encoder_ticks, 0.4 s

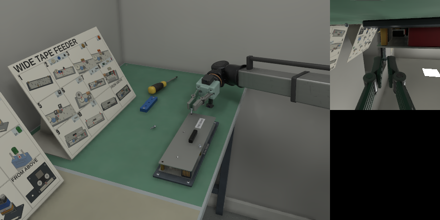R joints 30 80 185 186 77 -106 76, 803 -194 67, 21 97 -16, -98 21 -1, 8. Torso joints 580. Base. Camera 578 673 561, 30 -81 -50, -94 -35 0
2394,2957,185,186,2926,841,2915,8,580,0,0,2048

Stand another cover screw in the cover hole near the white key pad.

2394,2949,186,187,2924,843,2906,0,580,0,0,2048
